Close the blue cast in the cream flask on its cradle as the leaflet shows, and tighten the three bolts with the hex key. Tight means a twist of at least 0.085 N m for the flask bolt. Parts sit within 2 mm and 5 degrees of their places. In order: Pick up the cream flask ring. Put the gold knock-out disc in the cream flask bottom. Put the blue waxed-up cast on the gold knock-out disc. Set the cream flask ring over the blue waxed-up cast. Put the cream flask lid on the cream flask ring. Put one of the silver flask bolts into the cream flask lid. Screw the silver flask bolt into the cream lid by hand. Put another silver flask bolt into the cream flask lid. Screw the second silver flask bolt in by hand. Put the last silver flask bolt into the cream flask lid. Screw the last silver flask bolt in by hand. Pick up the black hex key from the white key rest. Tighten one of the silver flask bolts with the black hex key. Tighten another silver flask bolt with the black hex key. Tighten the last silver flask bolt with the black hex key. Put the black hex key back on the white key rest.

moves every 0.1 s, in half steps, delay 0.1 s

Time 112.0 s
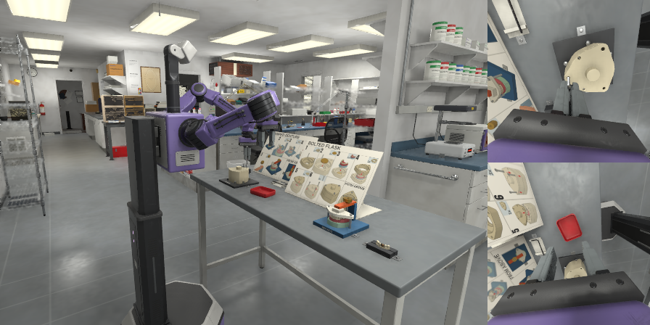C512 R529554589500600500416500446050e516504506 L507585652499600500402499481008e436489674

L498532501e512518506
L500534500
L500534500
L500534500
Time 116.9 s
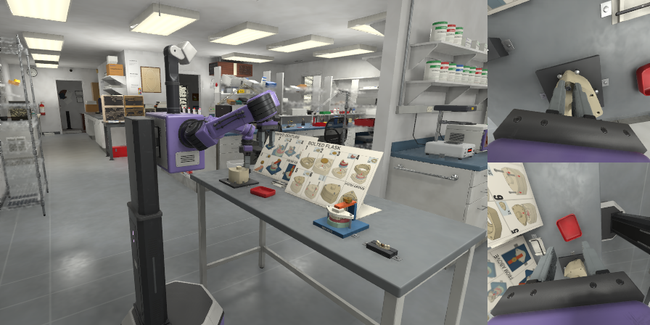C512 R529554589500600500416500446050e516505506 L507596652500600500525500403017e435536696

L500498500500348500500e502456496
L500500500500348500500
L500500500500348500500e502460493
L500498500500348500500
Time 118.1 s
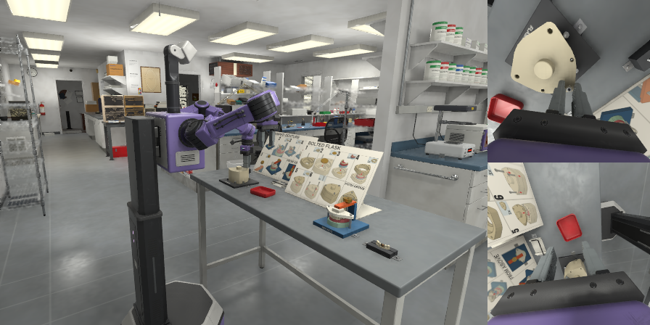C512 R529554589500600500416500446050e516504506 L507596652500600500531500595017e437514691

L500498500500348500500e505454471
L500498500500348500500
L500500500500348500500e506454465
L500500500499350498500
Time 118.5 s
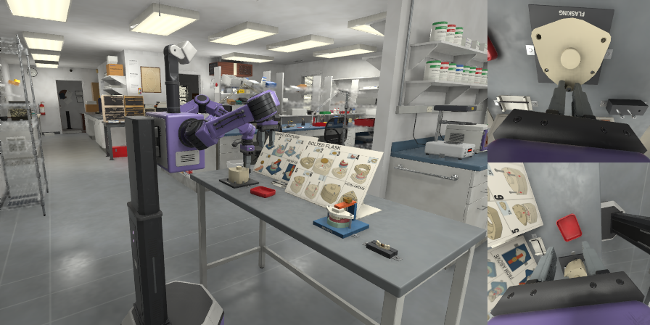C512 R529554589500600500416500446050e516505506 L507595652500600500448499585017e438506686

L500500500499350498500e506454458
L498498501500350500500
L501498502500356500500e508458451
L501498502500396500500
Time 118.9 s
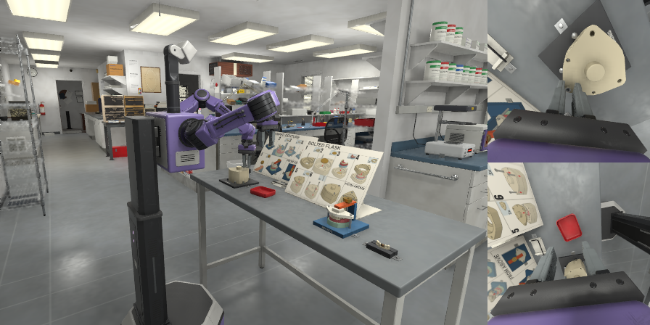C512 R529554589500600500416500446050e516504506 L506595652500600500401500517017e439498679

L501498502500442500500
hold
L498500501
hold
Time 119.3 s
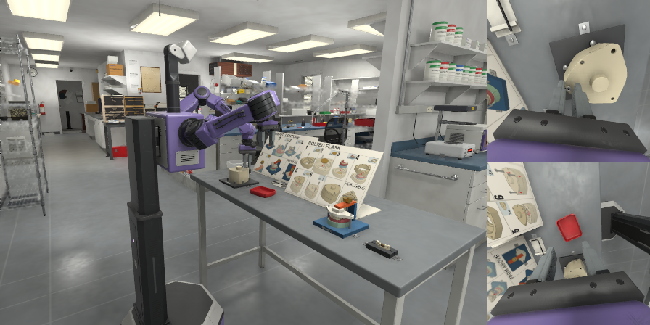C512 R529554589500600500416500446050e516504506 L507595652500600500402500481017e440494674

hold
L500500500500500500496
hold
L500500500500500500497
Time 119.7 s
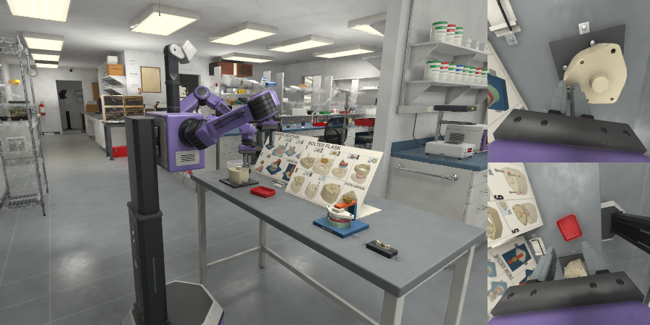C512 R529554589500600500416500446050e516504506 L507595652500600500402500481013e440494674

hold
L500500500500500500497
hold
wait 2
L499500498500526500500
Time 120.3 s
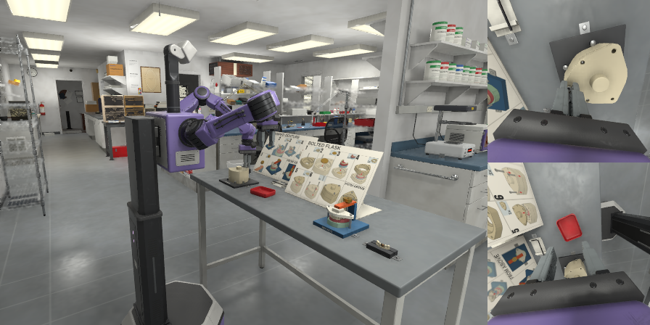C512 R529554589500600500416500446050e516504506 L507595652500600500402500481009e440494674

L499500498500572500500e493520528
L499500498500614500500
L498500501500638500500e490546553
L498500501500648500500
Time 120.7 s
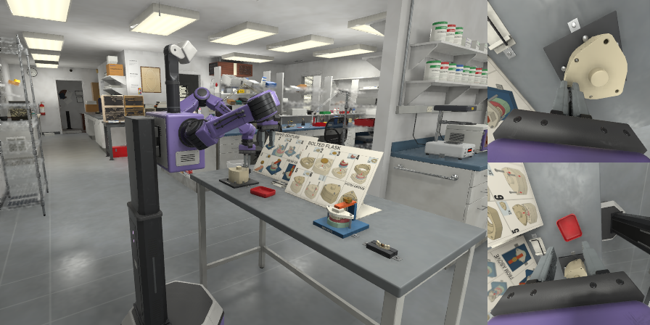C512 R529554589500600500416500446050e516504506 L507595652500600500401500512009e440496677

L498500501500650500500e490552550
L500500500500652500500
L500500500498650501500e493554540
L500500500498652501500
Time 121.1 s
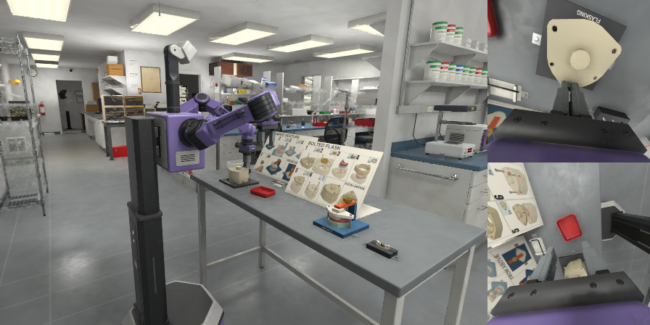C512 R529554589500600500416500446050e516504506 L507595652500600501443500582009e438504685

L500500500498650501500e491550532
L500500500500652500500e493552528
L500500500500652500500
L500500500500652500500e494550522
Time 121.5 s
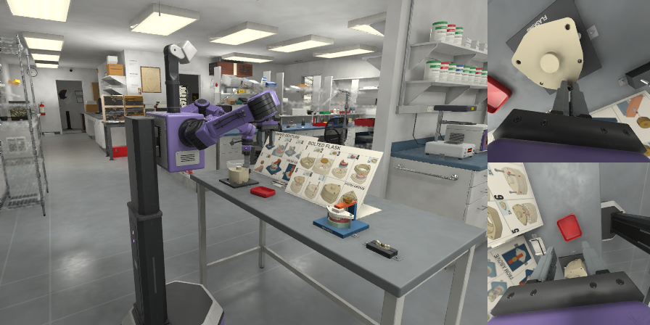C512 R529554589500600500416500446050e516504506 L507595652500600500525500597009e437513690

L500500500500650500500
L500500500500650500500e492546519
L500500500500652500500
L500500500500652500500e495548514
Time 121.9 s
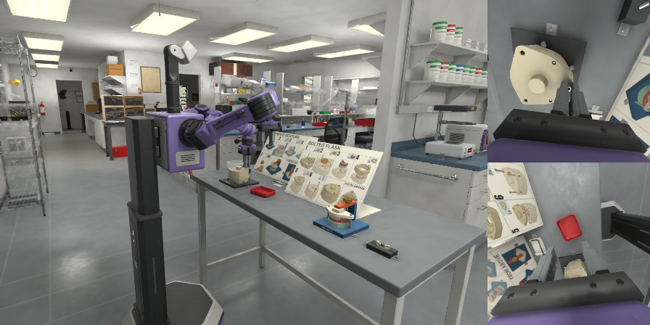C512 R529554589500600500416500446050e516504506 L507595652500600500589500545009e437520694

L500500500500652500500
L500500500500652500500e494546509
L500500500500652500500
L500500500500652500500e496548508
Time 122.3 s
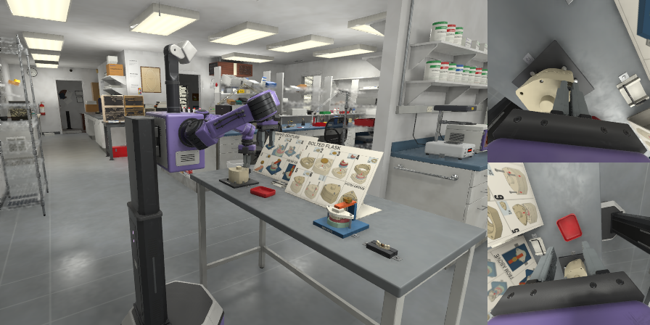C512 R529554589500600500416500446050e516504506 L507595652500600500592500461008e436527695

L500500500498650501500
L500500500498650501500e495546504
L500500500500650500500
L499500498500652500500e496542501
